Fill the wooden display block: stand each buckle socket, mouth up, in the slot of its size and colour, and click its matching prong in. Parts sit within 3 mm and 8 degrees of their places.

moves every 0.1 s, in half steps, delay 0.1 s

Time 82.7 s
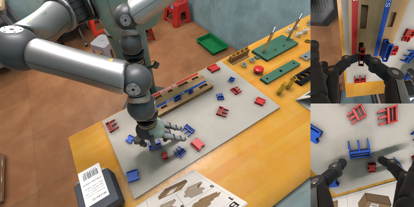C554 R482647314500600501597500522060t500460645i523601631m500538647r477602629e415552335 L470640363497599483550487414004t500510644i523415642m500489646r477422645e536541398

hold
hold
hold
hold
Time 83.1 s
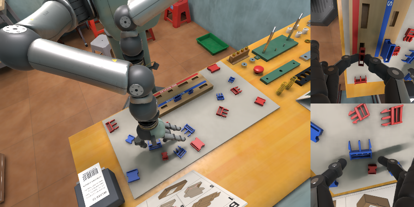C554 R482648314500600500597500524060t500460645i523601631m500538647r477602629e416552335 L469641363497598483549486414004t500510644i523415642m500489646r477422645e535542397

R503498505
R503498505 L503498503
hold
hold
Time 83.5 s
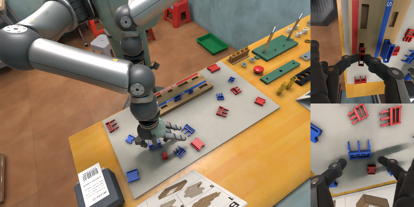C554 R483648314500600500597501524060t500460645i523601631m500538647r477602629e417552335 L470641363497598483549487414004t500510644i523415642m500489646r477422645e536542397

hold
R497506503500498500500 L500506503
R495514506 L500514500502498501500
R495524506500498500500 L500516500
R497528503 L500514500502498501500
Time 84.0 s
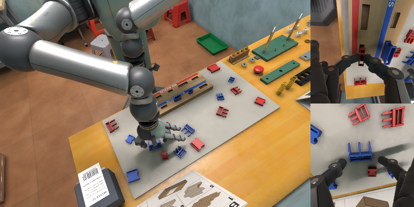C554 R482650315500600500597500524060t500460645i523601631m500538647r477602629e416553335 L470643362497599484550487414004t500510644i523415642m500489646r477422645e536543397

R499522502 L500512500
R502514501 L500510503
R502506504 L502504507
L504502511
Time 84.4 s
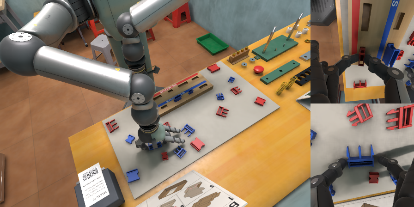C554 R482655315500600500597500525059t500460645i523600631m500538646r477602629e417556334 L470645363497599484551488415004t500510644i523415642m500489646r477422645e536545396

R500502503500500500500 L502504507
L500506503502502501500
Rm500502501 L500508497513502500500
L502506494523502501500
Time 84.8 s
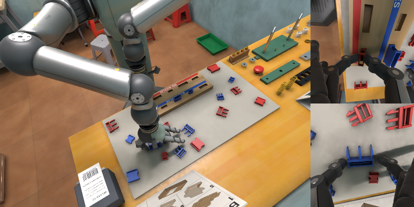C554 R482655315500600500597500525059t500460645i523600631m500537646r477602629e416556334 L470646363496599485550489414004t500510643i523415642m500489646r477422645e536546396

L500504497517502501500
L500500500
hold
Rt500500501m500503501
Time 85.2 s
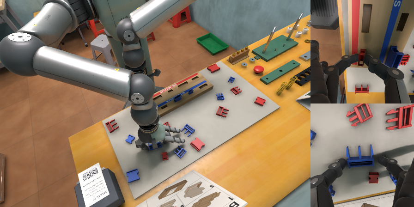C554 R482655315500600500597500525059t500460645i523600631m500537646r477602629e416556334 L470647362495600495549498413004t500510643i523415642m500489646r477422645e534547395

Rt500502501i500502498m500499501 L500498503503500500500
Rt500505500m500495500 L501502498516500503500
R500500503 L502506494526500506500t500479488m500536477
L503506497522500505500t500493497m500514495
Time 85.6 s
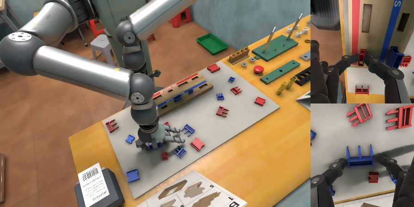C554 R482655315500600500597500525058t500461645i523600632m500537647r477602629e416556334 L470648362494600503549505413004t500510643i523415642m500489646r477422645e534548395

Rt500505500m500495500 L503506500t500501500m500500501
Rt500505500m500495500 Lm500499500
Rt500505500 L502500504t500501500
Rt500502500m500499500 L502494504m500500499
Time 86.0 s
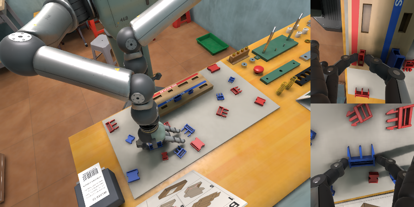C554 R482655315500600500597500525052t500464645i523600632m500534647r477602629e416556334 L470648361492599510549512414008t500512644i523415643m500486647r477422645e532550394

R499496504t500506499i500502498m500490498r500499501 L500488503t500503500m500498499
R499492504t500512498i500499501m500482496r500496504 L500474503t500508500i500494496m500494499r500492496
R499482502t500516496i500495504m500476493r500494505 L505464504t500510501i500491494m500493499r500486492
R485466496500496500500i500494505m500478494r500493506 L522458510t500507501i500487491m500496500r500483489
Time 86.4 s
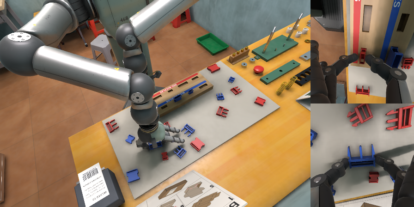C554 R482654315500600500597500525046t500467645i523598633m500530646r477601631e416555334 L470645361492599510549512414015t500516644i523413641m500483646r477419644e533549394

R472450490500488500500t500517496i500493505m500478494r500494505 L543458520499504502500t500502501i500486489m500499500r500481487
R469428493502464494500t500516496i500494504r500494505 L566452523494526508500t500495499i500491493m500508498r500488491
R479416506504438485500t500515496m500479494r500494505 L582446520486550514500t500500501i500494495m500500501r500492493
R506410528506422474500t500514497i500495503m500479495e436456515 L597440514478564521500t500499500m500501500r500497497
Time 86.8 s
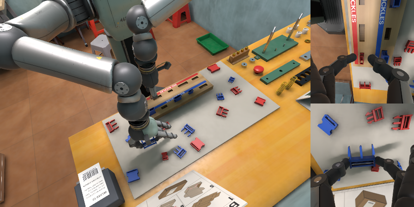C554 R477642313503600502590496543045t500468645i523590639m500530646r477593637e409550335 L481635364490599507536510407018t500519644i523400631m500483645r477400631e543542399

R535418552506416461500i500494504r500497502 L605440508471572523500t500492497i500501500m500512496r500502502e627466598
R560434569505412450500i500494504m500480495 L612442498463576524500t500499500i500499499m500501500r500499499e624476614
R575456576501412442500 L613444488458578523500t500496499i500500499m500505499r500501501
R583476573493416435500t500513497i500499500r500501499 L611450477456578519500t500503502i500496496m500494503r500498499
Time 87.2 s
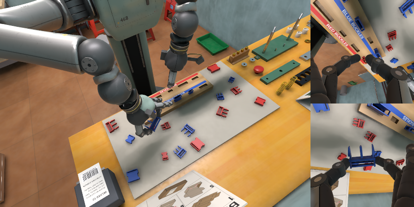C554 R486626325529594515542473587045t500468645i523585642m500531646r477587641e395544338 L504622364473596492484487402010t500515644i523401632m500488645r477399630e570535420

R585490569488420429500 L609460465452576515500t500503501
R582502564481428428500t500512497m500481495 L586476449448570510500i500498498
R577510557478438428500i500498501e486560491 L558494439449564505500m500498500
R564516545481454438500i500496502 L511516445460552501500
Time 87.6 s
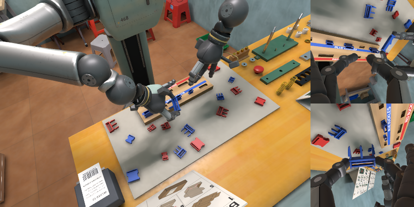C554 R504624340559574532474480594045t500468645i523584642m500531646r477585643e388554337 L524615355455587477440452435016t500518645i523402633m500484647r477397629e586538440

R552518532484470451500 L477526458470538499500
R529512518491484470500 L474520479483520499500i500498498
R509504508i500498501 L488504496493506499500
hold
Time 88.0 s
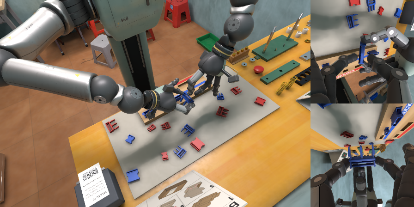C554 R514627345571558540452500587045t500468645i523581644m500531646r477584643e389563336 L522620347450582473428443460018t500519645i523403634m500483646r477397629e586543437

R500500503500502500500
hold
hold
hold
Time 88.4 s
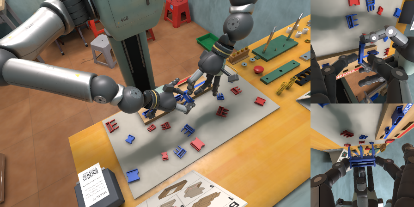C554 R514627346572557539452500588045t500468645i523580645m500531646r477584643e389564336 L522619347450582473428443461018t500519645i523404635m500483646r477397629e586543437

R499500502 L499498502
R497500503 L497498500
hold
R499500502
hold
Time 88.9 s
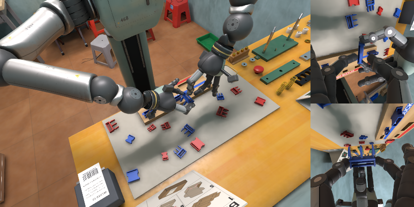C554 R514627346572557539452500588045t500468645i523580645m500531646r477584643e388564336 L522619347450582473428443461018t500519645i523404635m500483646r477397629e586543437

hold
L490510502502502491500
L482520503505502484500
L482520500503502487500e474484469
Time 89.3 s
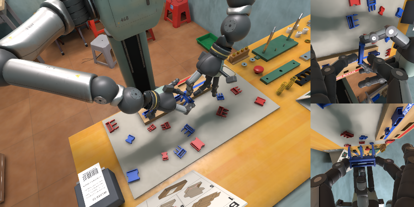C554 R514627346572557539452500588045t500468645i523580645m500531646r477584643e389564336 L521621347453584474425446461018t500519645i523404635m500483646r477397629e585542435

L486518499502500494500e486498479
L493512499e496504489
L496508502t500499500i500493494m500501500
L499504502t500495500m500504500
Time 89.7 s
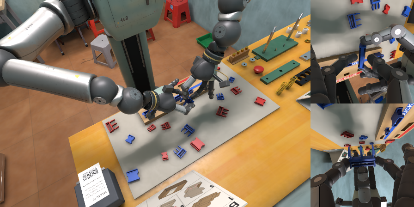C554 R514627345572557539452500588045t500468645i523580645m500531646r477584643e389564336 L518625346457587476423450460018t500519645i523404635m500483646r477397629e582541431

hold
L499500502m500505500
Lt500495500m500505500
Lt500495500m500505500
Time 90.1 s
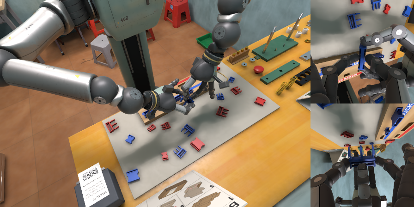C554 R514627345572557539452500588045t500468645i523580645m500531646r477584643e389564336 L518625346457587476423450460009t500514645i523400631m500488646r477397629e581541430

Lm500505500
Lt500495500m500505500
Rt500509498i500499500m500486497r500503498 Lt500495498m500509496r500501501
R499496502t500503499m500495499r500501499 L499496502t500484491i500501501m500526485r500505504
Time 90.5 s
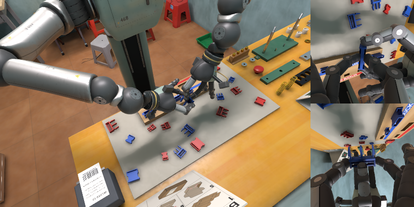C554 R514627345572557539452500588045t500468645i523580645m500531646r477584643e389564336 L518625346457587476423450460002t500511645i523399631m500491647r477397629e581541430

R499494502t500499500i500501500m500501500r500501500 Lt500474483i500504503m500539470r500506505
R493492499i500501500 L502498504t500471480i500507505m500542466r500506505
R484490495t500499500r500502499 Lt500472482i500507506r500506505
R470482483t500499500m500501500 L497498510i500507505r500506505
